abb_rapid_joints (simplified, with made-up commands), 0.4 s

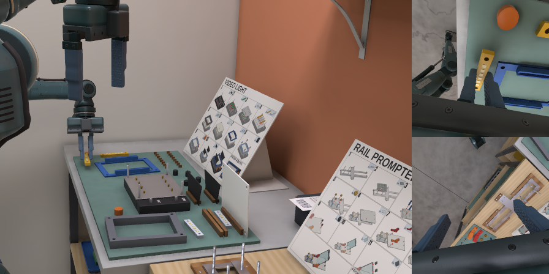R joints 143 59 -103 109 -53 112 -100, 333 -269 444, 0 0 -100, 43 90 0, 110. L joints -46 57 49 79 87 -93 -113, 196 609 42, 7 -35 -93, 98 21 -1, 15. Torso joints 436. Base. Camera 431 -1147 620, 8 96 -28, 100 -7 4
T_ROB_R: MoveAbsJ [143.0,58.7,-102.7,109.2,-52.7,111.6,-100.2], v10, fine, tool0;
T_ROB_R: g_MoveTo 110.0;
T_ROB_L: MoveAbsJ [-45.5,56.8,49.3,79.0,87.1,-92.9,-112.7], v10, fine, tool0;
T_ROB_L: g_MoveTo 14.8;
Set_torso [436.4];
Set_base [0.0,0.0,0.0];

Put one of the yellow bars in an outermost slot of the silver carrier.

T_ROB_L: MoveAbsJ [-49.8,48.3,54.9,103.8,81.8,-91.6,-79.6], v300, fine, tool0;
T_ROB_L: g_MoveTo 0.4;
Set_base [0.0,-0.1,0.0];
